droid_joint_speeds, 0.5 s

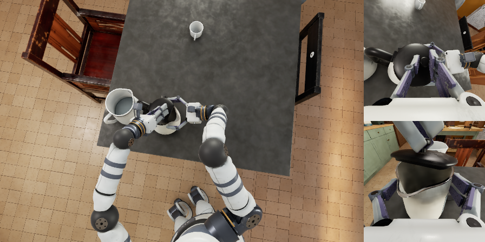R joints 145 0 -34 106 -73 88 -145, 511 -218 928, 60 73 -33, 77 -64 -1, 110. L joints 120 -3 93 51 116 54 16, 526 -195 1008, 20 -72 -66, -64 -61 47, 22. Torso joints 409. Camera 310 -145 1878, 14 -10 -98, -59 -81 0

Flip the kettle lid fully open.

[0.00, 0.00, 0.00, 0.00, 0.00, 0.00, 0.00, 0.13, -0.18, 0.08, 0.22, -0.13, 0.24, -0.01, 0.00, 0.85, 0.000]
